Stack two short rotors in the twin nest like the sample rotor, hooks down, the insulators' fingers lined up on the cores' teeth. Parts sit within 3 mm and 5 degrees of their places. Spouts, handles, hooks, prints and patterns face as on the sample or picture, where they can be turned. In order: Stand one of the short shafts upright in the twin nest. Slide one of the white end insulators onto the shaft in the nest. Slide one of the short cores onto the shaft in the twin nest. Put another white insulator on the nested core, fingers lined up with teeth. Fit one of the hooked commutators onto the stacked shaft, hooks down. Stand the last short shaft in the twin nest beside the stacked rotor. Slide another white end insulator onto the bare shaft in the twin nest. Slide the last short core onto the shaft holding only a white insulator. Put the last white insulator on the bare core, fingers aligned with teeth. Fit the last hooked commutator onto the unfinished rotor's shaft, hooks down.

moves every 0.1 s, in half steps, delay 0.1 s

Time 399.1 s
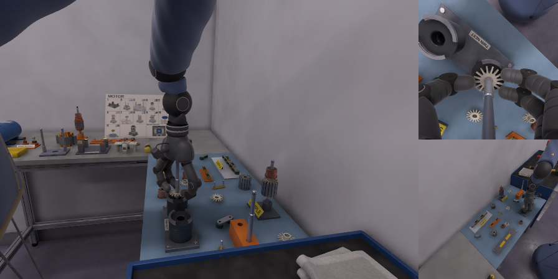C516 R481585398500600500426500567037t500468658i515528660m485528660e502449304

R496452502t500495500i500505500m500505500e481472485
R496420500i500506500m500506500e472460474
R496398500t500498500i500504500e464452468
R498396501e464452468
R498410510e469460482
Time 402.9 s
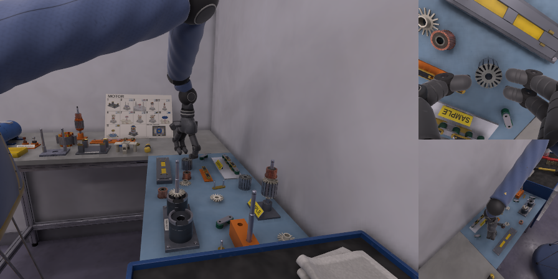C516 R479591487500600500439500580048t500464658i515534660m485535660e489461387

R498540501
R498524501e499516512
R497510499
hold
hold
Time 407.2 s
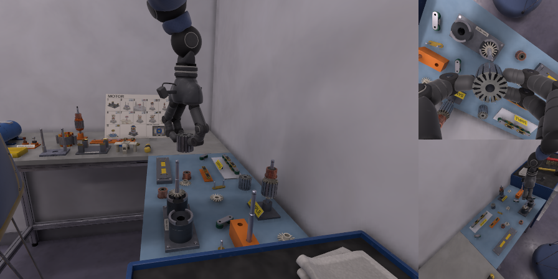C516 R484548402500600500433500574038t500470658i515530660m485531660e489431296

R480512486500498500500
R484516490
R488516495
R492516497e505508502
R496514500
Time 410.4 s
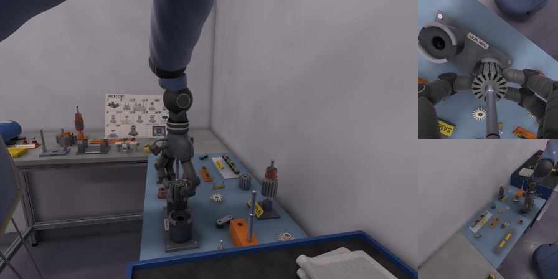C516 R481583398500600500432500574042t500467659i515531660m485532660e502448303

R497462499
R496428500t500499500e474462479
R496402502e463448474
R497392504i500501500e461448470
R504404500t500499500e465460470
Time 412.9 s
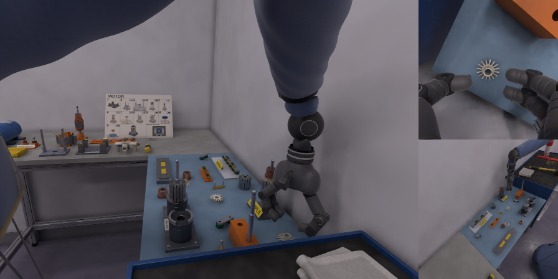C516 R557593376500600500432500573048t500465658i515534660m485535660e508470285

hold
hold
R496510502
R496524502
R496538502
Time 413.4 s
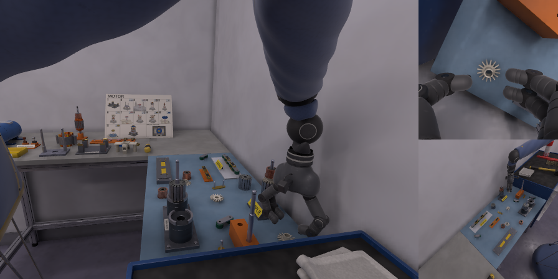C516 R556596376500600500432500573048t500465658i515534660m485535660e509471286

R498542501e514540502
R498534501e514546497
R498520501e511540495
R497508499
hold
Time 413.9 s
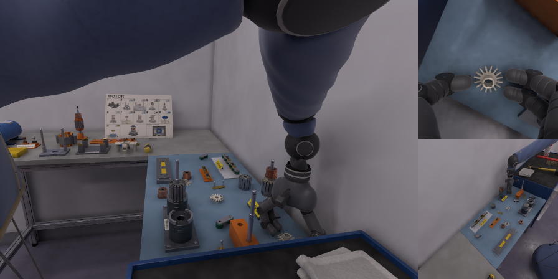C516 R556604376500600500432500573047t500465658i515534660m485534660e511479285

hold
hold
Rt500504500i500496500m500495500
hold
Ri500496500
Rt500505501i500496501m500496501
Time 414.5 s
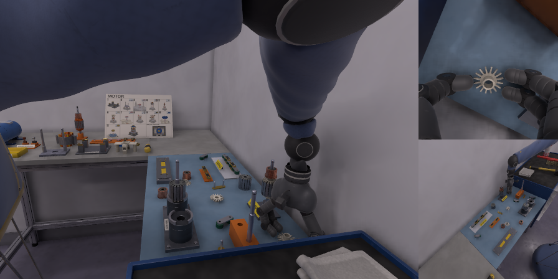C516 R556604376500600500432500573041t500468658i515531659m485530659e511479285

Ri500496501m500496501
Rt500504500i500496500m500496500
Rt500500499i500499500m500499500
Rt500502498i500498499m500497499
Rt500505497i500496498m500496498
R498500501t500506497m500496498
Rt500507497i500495498m500495498
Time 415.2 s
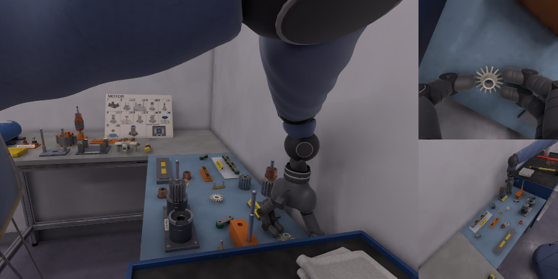C516 R556604376500600500432500573037t500470659i515529660m485529660e511479285

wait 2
R496480502
R490460503
R468436511
R445426520
R431422527e487460502
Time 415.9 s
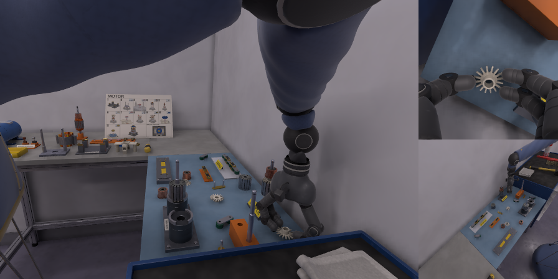C516 R552595378500600500432500573037t500470659i515529660m485529660e509474283

R426426530
R422428532
R419434531e487462509
R418434532e478438518
R416436533e477436520
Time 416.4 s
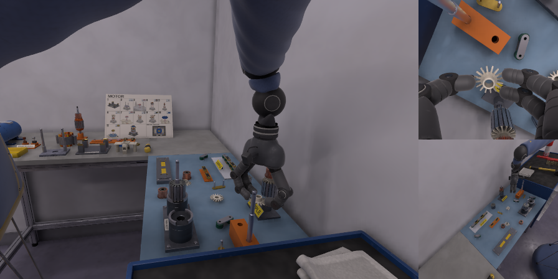C516 R533577385501600500432501573037t500470659i515529660m485529660e504461284

R414436534e480450519
R413442532e486464518
R414444534e486464520
R410448535499498503500e474440528
R407452537e471440532
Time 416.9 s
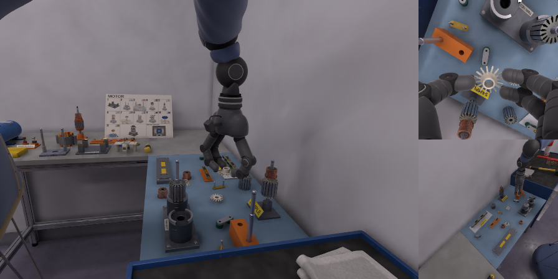C516 R511562394501600500432501573037t500470659i515529660m485529660e498446290

R407456537e478456529
R413470532e490476525
R423480529e494484525
R443490524
R461496517
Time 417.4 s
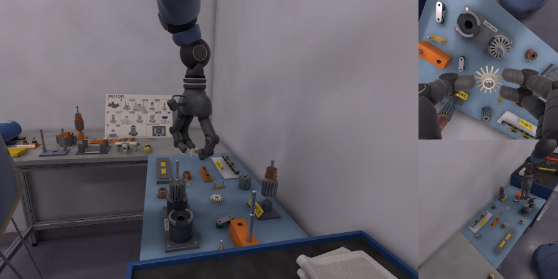C516 R489554402501600500431501573037t500470659i515529660m485529660e494438298

R479498508
hold
hold
hold
R488500493500498500500
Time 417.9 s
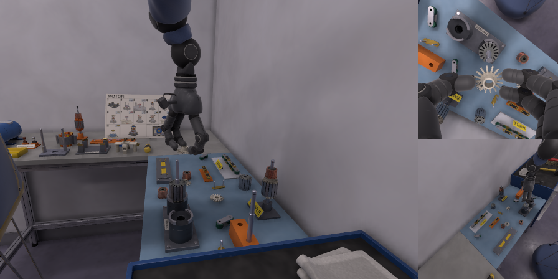C516 R486554403500600500431500573037t500470659i515529660m485529660e494438299

R479504484500496500500
R477506480500496500500
R480508483500496500500
R486512489500496500500
R490516494500496500500
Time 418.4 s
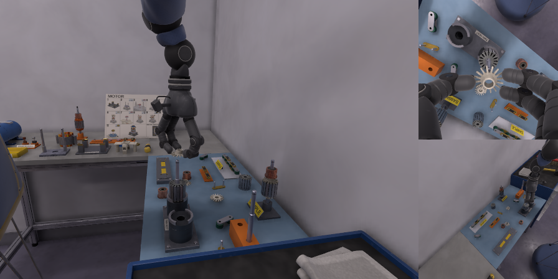C516 R481556400500600500429500570037t500470659i515529660m485529660e495439296

R494516496
R497516499
R498520501e506510504
R496526502
R496540502
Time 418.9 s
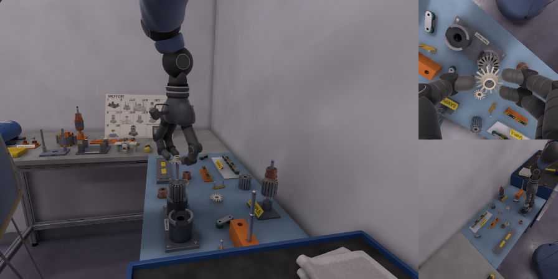C516 R481561399500600500428500569036t500470658i515528659m485528659e496441297

R498554501
R498560501t500502500i500498500m500498500
R498560501e522532514
R496550500
R496536500
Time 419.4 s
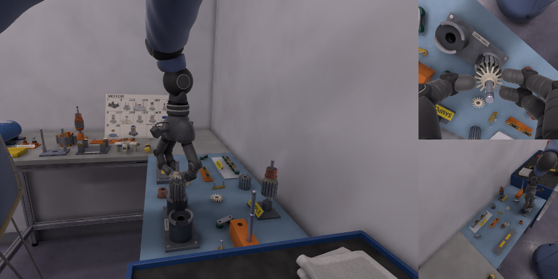C516 R481574399500600500428500569035t500470658i515528659m485528659e501448301

R496520500
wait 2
R496504502t500501500i500499500m500499500
R496502502t500500501i500499500m500499500
R496500502t500498500i500502500m500502500
R496494500t500497500i500503500m500503500
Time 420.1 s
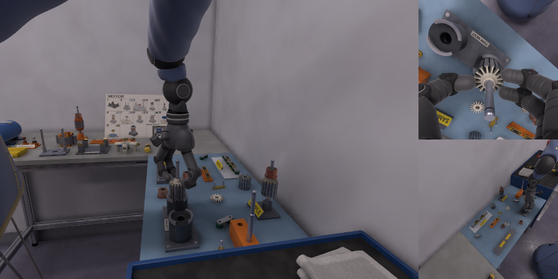C516 R481577399500600500428500569036t500470658i515528659m485527659e502449301

R496480500t500495500i500505500m500505500
R496460502
R496430502m500503500e476466478
R497408504i500502501m500502501e468454476
R496418511500498500500t500499501e472460489
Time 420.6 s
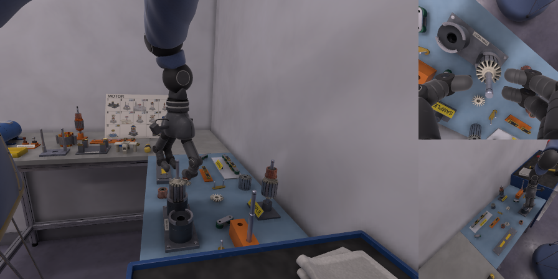C516 R481564399500600500428500569045t500465658i515533659m485533659e497442297

R497446526498496501500m500501501
R500484558498492501500
R501514589500488500500
R499534603500486500500e515512607
R499538601499484498500
